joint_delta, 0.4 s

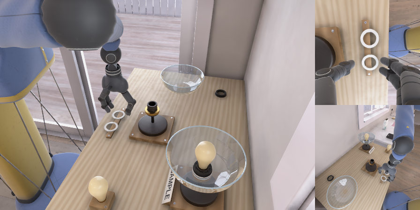R joints 104 26 -117 133 -67 -4 30, 510 -73 55, -1 0 -100, -95 30 1, 68, tips 0 -46 177, 15 44 178, -15 44 178. Torso joints 724. Base. Camera 743 -850 713, -6 78 -63, 100 7 -1

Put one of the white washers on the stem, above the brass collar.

R494496499498501494503501i500500500m500500500 B500500500
